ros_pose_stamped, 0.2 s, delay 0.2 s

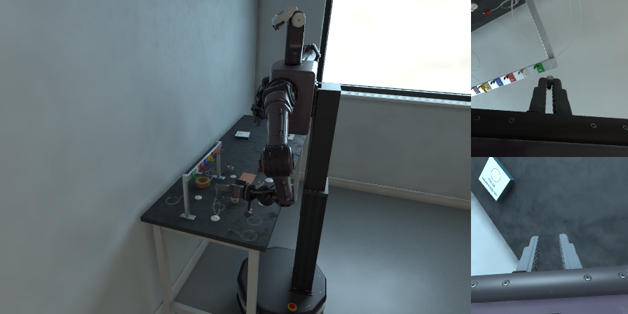R 281 -485 220, 24 -29 -93, -78 52 -36, 28. L 286 290 208, 98 -18 -7, 19 87 45, 8. Base. Camera -54 1323 885, 23 -87 -44, -97 -26 1
right_pose: {position: {x: 0.2814, y: -0.4848, z: 0.2204}, orientation: {x: -0.454, y: 0.870, z: -0.187, w: 0.038}}
right_gripper: {position: 0.0284}
left_pose: {position: {x: 0.2862, y: 0.2901, z: 0.2082}, orientation: {x: 0.232, y: 0.694, z: 0.098, w: 0.675}}
left_gripper: {position: 0.0084}
base: {forward: 0.0000, left: 0.0000, turn_left: 0.000}

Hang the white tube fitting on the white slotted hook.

right_pose: {position: {x: 0.2815, y: -0.4846, z: 0.2195}, orientation: {x: -0.454, y: 0.870, z: -0.187, w: 0.038}}
left_pose: {position: {x: 0.3263, y: 0.2279, z: 0.2315}, orientation: {x: 0.051, y: 0.708, z: -0.009, w: 0.704}}
left_gripper: {position: 0.0004}
base: {forward: -0.0001, left: -0.0001, turn_left: 0.000}
